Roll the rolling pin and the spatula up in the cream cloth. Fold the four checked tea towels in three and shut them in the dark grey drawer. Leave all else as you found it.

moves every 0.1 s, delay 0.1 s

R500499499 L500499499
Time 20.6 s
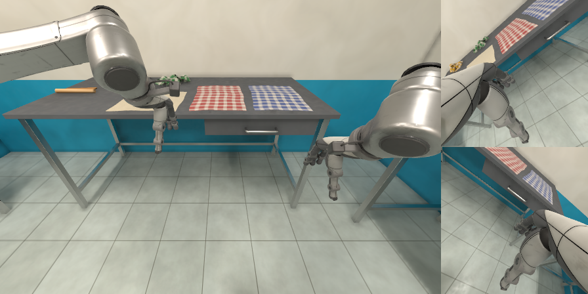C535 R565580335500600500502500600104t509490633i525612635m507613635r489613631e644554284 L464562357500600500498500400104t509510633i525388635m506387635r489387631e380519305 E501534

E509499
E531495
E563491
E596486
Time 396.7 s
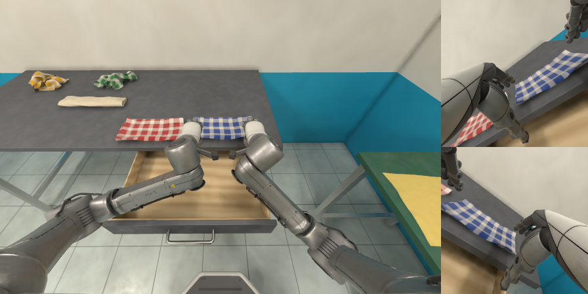C549 R526623373500591542499458591104t509490633i525612635m507612635r489613632e578637277 L479624373500590543501543410104t509510633i525387635m507388635r488387631e404619294 E500548

L500499499499501500500e477449531
Le482448530
Le488448529
Le492453524
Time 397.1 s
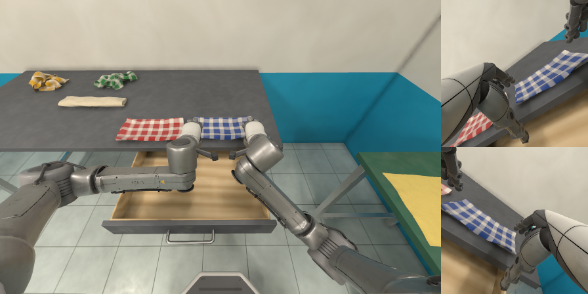C549 R526624373500591542499458591104t509490633i525612635m507612635r489613632e578637277 L479624373500590543501543410104t509510633i525387635m507388635r488387631e393598307 E500548

L500498499
L500498499e500490505
hold
hold
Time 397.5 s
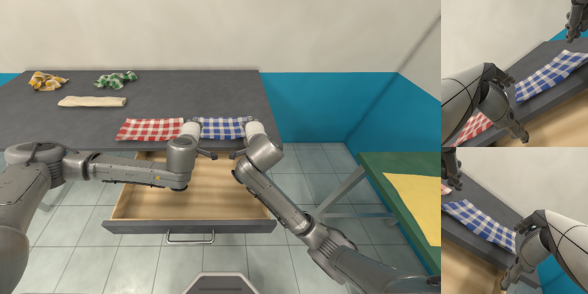C549 R526623373500591542499458591104t509490633i525612635m507612635r489613632e578637277 L478623373500591542501542409104t509510633i525387635m507388635r488387631e391585313 E500548

hold
Re515492508
Re535480520
Re546470529
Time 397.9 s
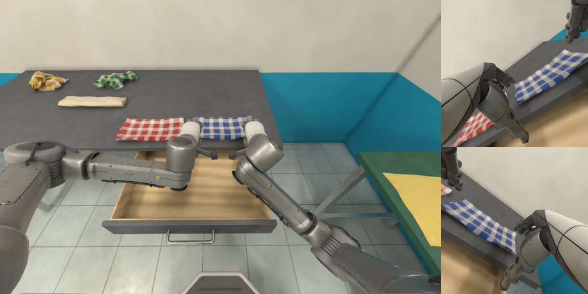C549 R526623373500591542499458591104t509490633i525612635m507612635r489613632e580636278 L479624373500591542500542409104t509510633i525387635m507388635r488387631e391585313 E500548

Re546464532
Re542460532
Re537456532
Re532453532
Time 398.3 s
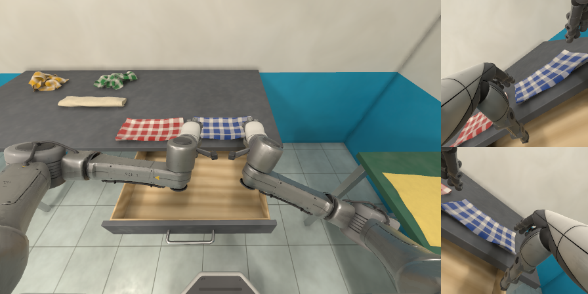C549 R526624373500590543499457590104t509490633i525612635m507613635r489613632e599621290 L478624373500591542500542409104t509510633i525387635m507388635r488387631e391585313 E500548

Re527451531
Re521449530
Re516448528
Re510460521
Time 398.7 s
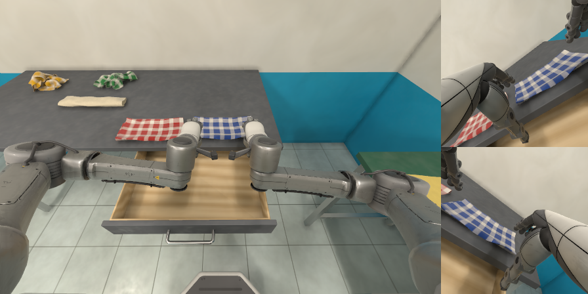C549 R526624373500590543500457590104t509490633i525612635m507613635r489613632e610601303 L478623373500591542500542409104t509510633i525387635m507388635r488387631e391585313 E500548

hold
R500499499
hold
hold
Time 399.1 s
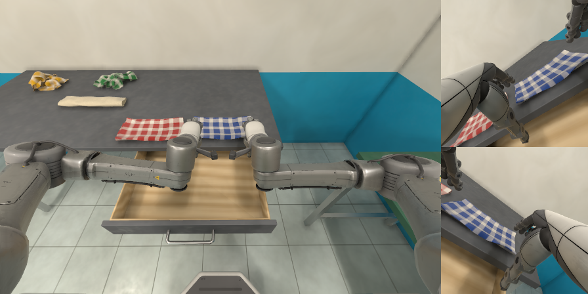C549 R526623373500591542499458591104t509490633i525612635m507613635r489613632e613591309 L478623372500591542500542409104t509510633i525387635m507388635r488387631e391585313 E500548

R503508510500494500500 L497507510500505500500
R506517522501488500500e515491493 L493516522499511500500
R509523531501486500500e515490493 L490523531499514500500
R510526534501486500500e510495494 L489526535499514500500
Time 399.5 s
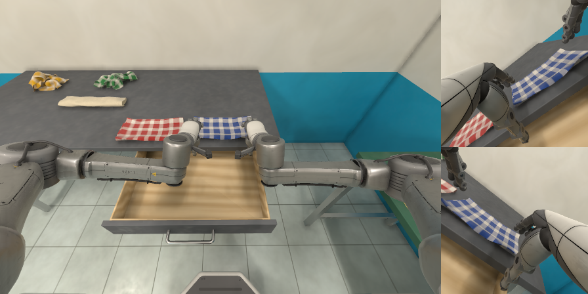C549 R527628379495590543489457590104t509490633i525612635m507613635r489613632e616589307 L477628379504591541491541409104t509510633i525387635m507388635r488387631e388584312 E500548

R509527528500485501500e507499494 L490526530499514500500
R507525520500486501500e505503494 L492523521499513500500
R504521510501492501500e500508495 L496520510500509499500
R501518502501497501500 L498518503
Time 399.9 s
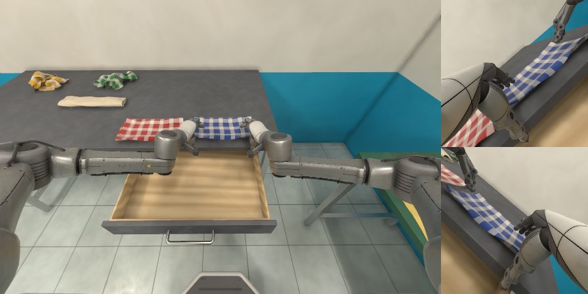C549 R530640390487590541472457586104t509490633i525612635m507613635r489613632e619588305 L474639390510592538474539412104t509510633i525387635m507388635r488387631e385582310 E500548

R500516499 L499517499
R500515499 L500514499
R500513499 L500512499
R500509499 L500508499
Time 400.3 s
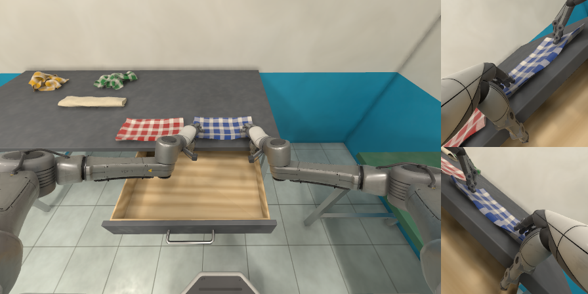C549 R530647391486590541471457585104t509490633i525612635m507613635r489613632e618593303 L474646391512592538472540413104t509510633i525387635m507388635r488387631e385587308 E500548

L500504499
hold
Li500501500
hold
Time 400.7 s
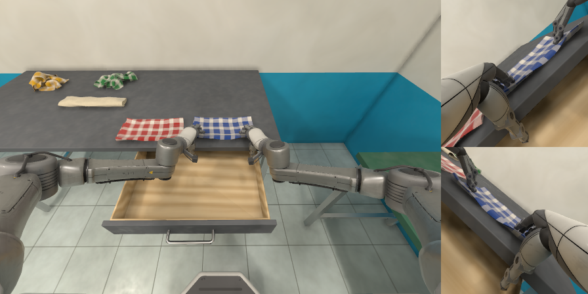C549 R530649391486590542471456585104t509490633i525613635m507614635r489613632e618595302 L474648391512591539473541413104t509510633i525387635m507387635r488387631e386589307 E500548

Rt500502500i500497501m500497500r500499500 L500501499t500498501i500503501m500502500r500502500
R500500499501500500500t500503501i500495502m500498501r500495500 L500501498501500500500m500503500
R500501498502500500500t500509502i500493502m500496501r500493500 L500501497502500499500t501496501i500506501r500502500
R499501496503500501500t500501500i500496500m500496500r500499500 L501501496503500499500i500504501m500501501r500504500e500504498
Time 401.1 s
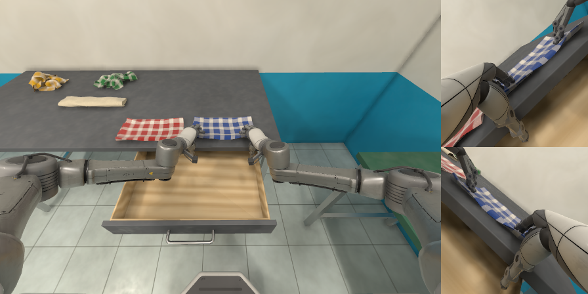C549 R530649391486589543471455585104t509492634i525612635m507613635r489609632e618595302 L474648391512591540473542413104t509508634i525387635m507387635r489388631e386590307 E500548

R499501495503500501500t500501499i500497500m500495500r500499500 L501502495503500499500t500495501i500505501m500503500r500507500e501506497
R499502495503500501500t500500499i500503499m500495500r500499500 L501502495503500499500t500500499i500503500r500502500
R499502495503500501500t500504501i500501500m500499500r500497500 L501501495504500499500t500497499i500506500m500505500r500502500
R499502495503500501500t500512502i500496501m500497500r500497500 L501501495504500499500t500498499i500506500m500506500r500503500
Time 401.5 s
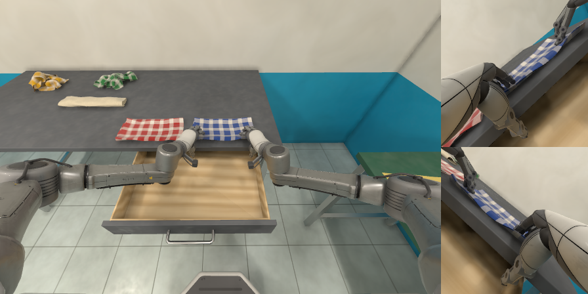C549 R530649389484587547472450582096t510496634i524609636m507608635r489607632e618599299 L474648389514588545474547416098t510504634i525391635m507390635r489393631e385593304 E500548

R499501495503500501500t500503500i500501500 L501501495504500499500t501495500i500507500m500506500r500505500
R499500495504500501500i500497499m500495500r500496500 L501501495503500499500i500506501m500506501r500504500
R499500495504500501500t500498498i500494499m500495500r500496500 L501501495503500499500t500495501m500502501r500504500
R499500496503500501500t500502499i500491499m500495500r500496500 L501501495504500499500t500489501i500508502m500504501r500505500
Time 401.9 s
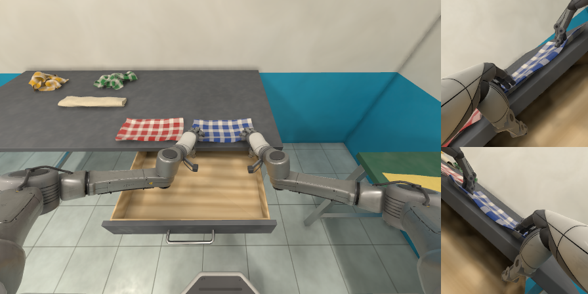C549 R530649388483584552473445579089t510500634i524606636m507605635r489603632e617603295 L475649388515585550474552419088t510500634i525396635m507396635r489398631e385597301 E500548

R499500496503500501500t501504500i500496500m500495500r500496500e499505496 L501501495504500498500t501497500i500505500m500503500r500503500
R499500496503500502500t501505500i500495500m500495500r500496500e499506496 L501501495504500498500t500498500m500505500r500503500
R499500495504500502500t501505500i500493500m500495500r500495500 L501501495504500499500t500499500i500504500m500505500r500504500
R498499495504500501500t501504500m500495500r500496500 L501500495504500499500i500506500m500505500
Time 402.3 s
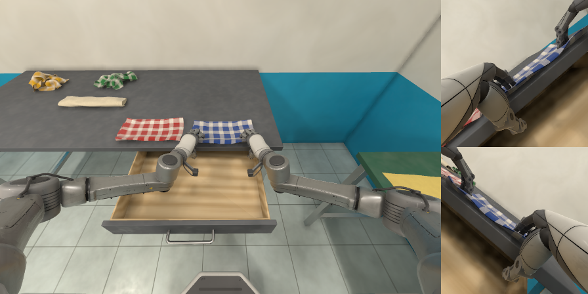C549 R529649387481581556475441577079t511505634i524600635m506600635r489598631e617606293 L475649386517582555476558422079t511494634i525400635m507399635r489403631e385600298 E500548

R498499496503500501500t501504500i500493500m500495500r500496500 L501499495503500499500t500498500i500506501m500505500r500504500
R499500496503500501500i501494500m500495500r500496500 L501500496503500499500t500498500i500506500m500505500r500503500
R500500496504499501500t501504500i501493500m500495500r500496500 L501500496504501499500i500505500m500505500r500504500
R500500497504499501500t501504500m500495500r500496500 L501500496504501499500t500498500m500505500r500504500
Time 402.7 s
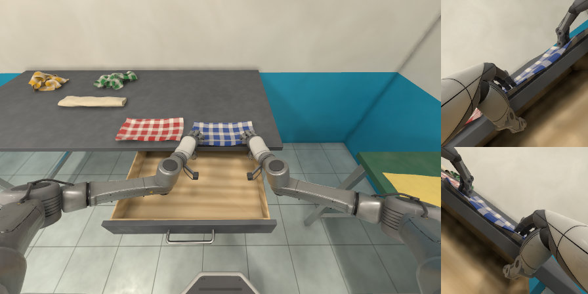C549 R529648385480577560475436573068t512510634i525594635m506594635r489592631e617609290 L476648385518578560477562425071t512491634i525405635m507404635r489407631e385603296 E500548

R499500497503500501500m500495500 L500500497504500499500t500498500i500505500m500505500
Rt500505500i499496500m500499500r500496500 Lt500498500i500505500m500505500
Rt500500501i500498500m500499500r499500500 Lt500497500
Rt500502500i500498500r500499500 Lt500500499i500502500m500501500r500501500
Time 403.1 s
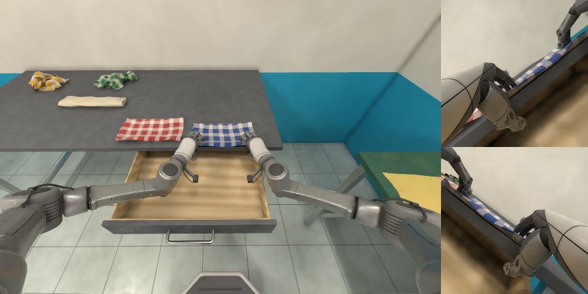C549 R528648385479575563476433571060t513515634i525591635m507591635r489588631e616611288 L476648385519575563477566428065t512489634i525409635m507408636r489411631e386606294 E500548

R500500499500500500500t500498500m500497500r500501500 Lt500493499i500505500m500503499r500504500
Rt500499500i500497501 Lt500500499i500502500m500502500r500500501
Rm500496500 Lt500497500i500503500r500501500
Ri500496500 Lt500502500m500503500r500498500
Ri500496500
Rm500496500
Ri500496500 Li500504500m500504500
hold
R500501499500500500500t500502500i500497500r500498500 L500501499500500500500t500498500i500503500m500503500r500502500
R500501499501500500500i500499500m500499500r500497500 L500501498501500499500t500499500i500501500m500501500r500503500
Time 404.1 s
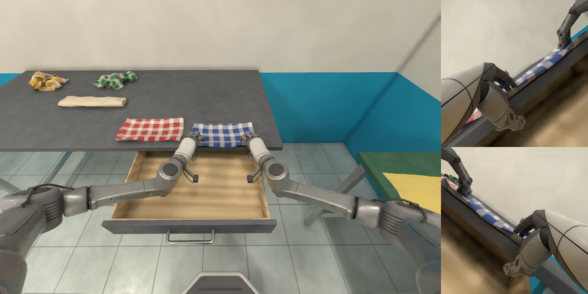C548 R528648385479574564476433570060t512513634i525589636m507589635r489589631e616611288 L476648385519575563477566428061t512487634i525410635m507410635r489411631e386606294 E500548

R500501498502500501500t500506500i500496500m500498500r500495500 L500501497503500499500t500494500i499504500m500502500r500505500e501502499
R500500497503500501500t500501500i500498500r500499500 L501500497504500499500t500499500i500502500r500501500
R499499497504500501500t501503500i500495500m500495500r500496500 L501499497504500499500t501496501i500505500m500505500r500504500
R499499497504500501500t501503500i500495500m500495500 L501499496503500498500t501497501i500505500m500505500r500504500
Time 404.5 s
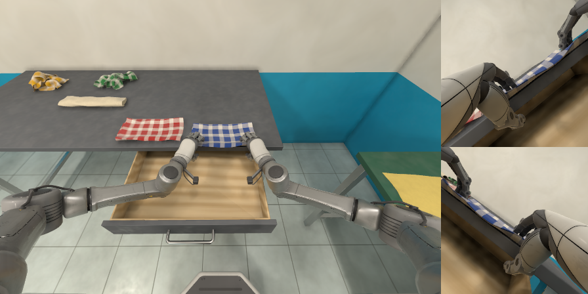C549 R528648384478572566477431568056t513517634i525589636m507589635r489586632e616613286 L476648384520572566478569431057t513483634i525411635m507411635r489414631e386607293 E500548

R499499496503500501500t501504500i500495500m500495500r500495500 L501499496503500498500t501496500i500505500m500505500r500505500
R499499496503500501500t501504500i500495500m500495500 L501499496504500499500t501496500i500505500m500505500r500504500
R499499496504499501500t501504500i500495500m500495500r500495500 L501499496504500499500t501496500i500505500m500505500r500505500
R499499496504499502500t501504500i500494500m500494500 L501499496504500499500i500505500m500506500r500504500
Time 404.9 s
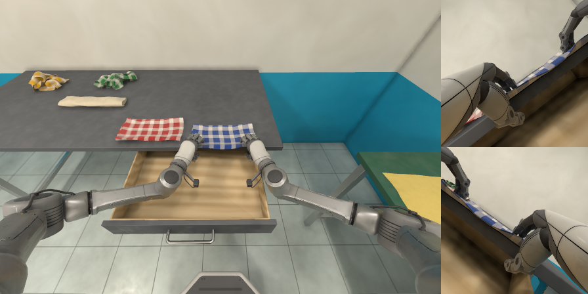C549 R528648383477568570478427564048t514520634i525584636m507584636r489581632e615615284 L476648383522568570480573435048t514479634i525416636m507415636r489418631e386609291 E500548

R499499496503500502500t501504500i500494500m500494500r500495500 L501499496504500499500t501496500i500505500m500506500r500505500
R499498495502500501500t501504500i500494500m500494500 L501499495503500499500t501496500i500506500m500506500
R499498495502500500500t501504500i500493499m500494499r500495500 L500498495t501496500i500506500m500506500r500505500
R500498494t501504500i500493499m500493499 L500498494501500499500t501496500i500506500m500506499
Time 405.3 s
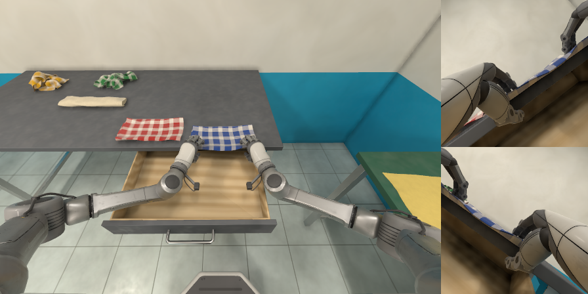C549 R527647382476564573479423561037t514525634i525579636m507579636r489576632e615617282 L477647382522564574481577439038t514475634i525421636m507421636r489423632e387610290 E500548

R500498494501500501500t500504499m500497499r500496500 L500499494501500499500t501496500i500507500m500507499r500505500
R500498494501500501500t501511498i499492499m500496499r500496500 L500499494502500500500t500498499i500503499m500503499r500505500
R499499496501500501500t500501500i500497500m500497500r500498500 L500499495t501492498i499507498m500504499r500505500
R499499498501500500500m500499500r500498499 Lt500499500i500504499r500501500
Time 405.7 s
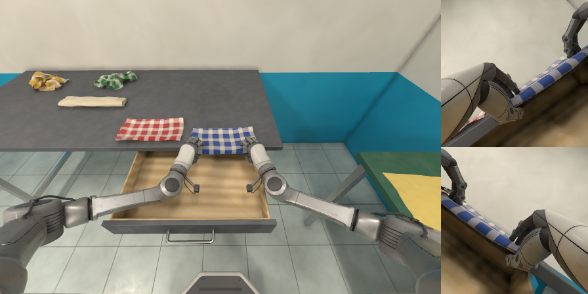C548 R527646380475562574480422559026t516532633i525574635m507574635r489572632e616617280 L477646379523562575482579441028t515470634i525426636m507426636r489428632e386611288 E500548

Rt500506498i499494498m500497499r500496499 Li500501500m500501500r500502499
Rt501516495i499489497m500494498 Lt500493498i499506499m500503499r500503499
Rt501518494i499488496 Lt501483495i499511497m500506498r500504500
Rt500512496i499489497m500495499 Lt501482494i499512497m500507498
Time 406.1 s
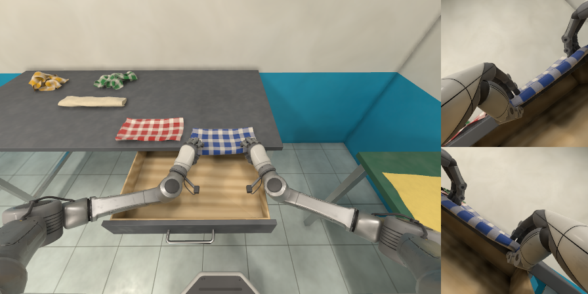C548 R527646379475562575480421558016t517538632i525571635m507571634r489569631e616617280 L477646379523562575481579441024t516467634i525428635m507427635r489430632e386611288 E500548

Rt499505499r500498500 Lt500488496
Rt499501500i499493498 Lt499496499r500503499
Rt498500501i499494499r500497500 Lt499500500i499507498
Rt498497502i499496500m499497500 Lt498502501i499506499m500503500r500503499
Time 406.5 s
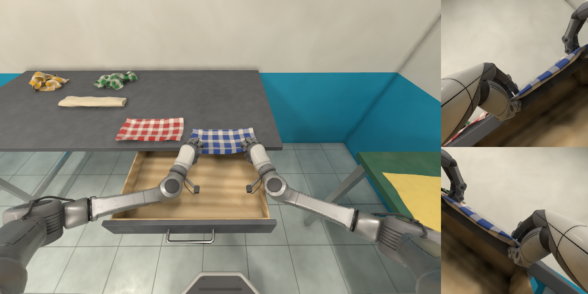C548 R527646380475561575480421558007t518545630i525568634m507570634r489568631e616617280 L477646379523561576481579442008t518455630i525431635m507430634r489432632e386611288 E500548

Rt498496502m500498500r500497500 Lt498504501i499505499
Rt498496501i500497500m500498500r500497500 Lt498505502i499503500m500502500r500503500
R501502500t499496501r500496500 L500502500t498505502
Rt499496501i500498500 Lt499505502i500502500m500501500
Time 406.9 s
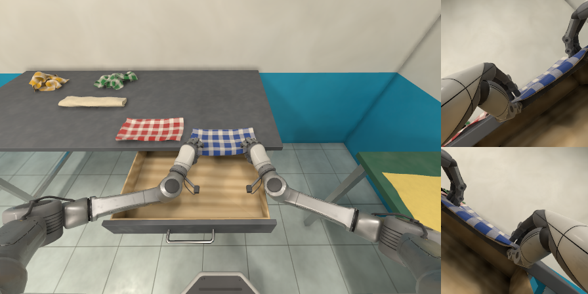C548 R527645380475561575480421558012t517540632i525568635m507569635r489566632e616617280 L477646379523561576481579442013t517460632i525431635m507431635r489433632e386611288 E500548

Rt499497501m500499500 Lr500504499
Rt499497501
Ri500498500 Lt499502500
Lr500502499
hold
Li500501500
Rr500497499 Lt500499500i500502500
Rt500499500i500498499r500498499 L500501500t500494499i499505499m499503500
R500501500i500497499m500498500r500497499 L500500500t501488497i499509498m499505499r500503499
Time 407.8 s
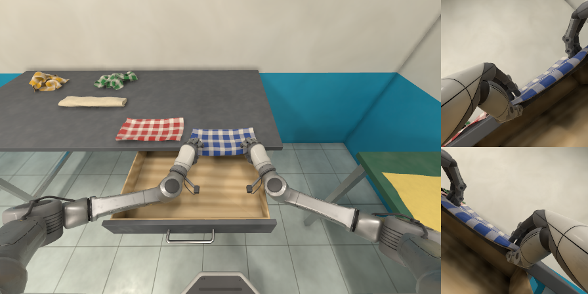C548 R527645380475561575480421558017t516536634i525568636m507569635r489566633e616617280 L477646379523561576481579442018t516465633i525431636m507430635r489433632e386611288 E500548

R500499500t500502500m500499500 L500499500t502481494i498513496m500507498r500504499
R500498500t501511497i499492498m500497499r500496498e501497504 L500499500t501481493i498514495m500508497r500504499
R500497500t502520493i498488496m499495497r500495498 L500498499t501485494i498514495m500508497r500503499
R500497500t502522491i498486495m499493497 L499498499t500487494r500503499
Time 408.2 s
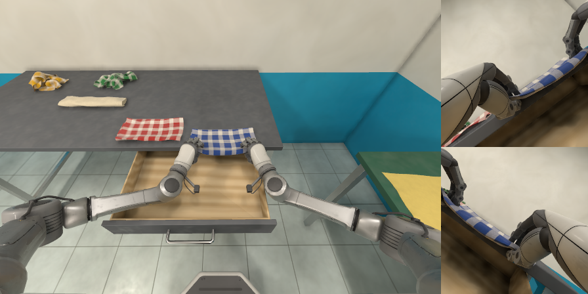C548 R527645379475562575480421558009t517541632i525565635m507567635r489564631e616617280 L477644379523561576481579442004t518453631i524434635m507433635r489436631e386611288 E500548

R500497499t501516494 L499498499t500488494i499514495
R501498499t500513494 L499498499500500500500t500488495m500508498
R501498499t500513494i499488496 L500498500t500488495
Rt500513494m500494498 Lt500488495
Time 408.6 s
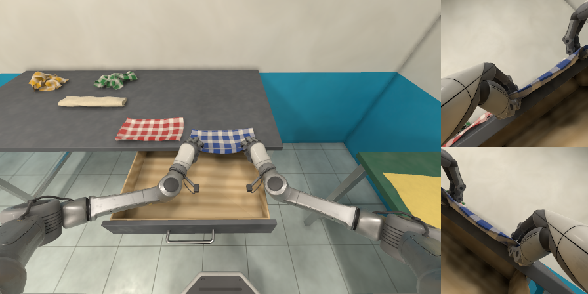C548 R527644379475562575480421558001t518547631i524564634m506566634r489563631e616616281 L477643379523561576481579442002t518452630i525435635m507434635r489438630e385611288 E500548

Rt500513495 Lt500487494i497514495m499508497r500501500
Rt500513495i498488496 Lt500487494
Rt501514494m500494498 L500500499t500487494
Rt501514494i498487495 Lt500487494r500502500
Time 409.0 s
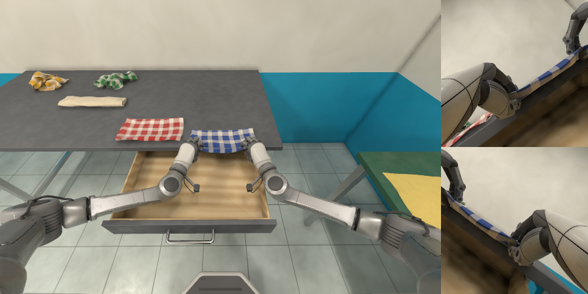C548 R527643379475562575480421558001t518547631i525563635m506566634r489563631e616616281 L477643379523561576481579442001t518452630i524435635m506435635r489438631e385611288 E500548

Rt501514494m500493498 Lt500487494
Rt501514494 Lt500487494
R501498499t501514494 L499499499499500500500t500487494r500502499
R501492495496500500500t501515494 L499492495496500500500t500487494
R500484491492500500500t501515494i498487495r500497499 L499484491492500500500t500487494e491488503
R500477488491500500500t501515493i498486495 L500477488491500500500t500487494i499514495e489484505
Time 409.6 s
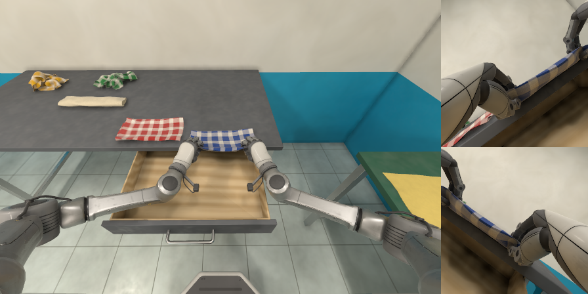C549 R527641378475565572480424562001t518547631i525563635m507565635r489563631e617616280 L477641377523564573481576438000t518452630i524436635m506437635r489440630e385610288 E500548

R500474487491500500500t501515493 L500474487491500500500t500487494e489483506
R498474489491500500500t501515493 L499474489491500500500t500487494e489482507
R497473491491501500500t501515493m500493497 L497473491491500500500t500486494e489479508
R494474492491501499500t501516493 L494474492491500500500t501486494e488476508
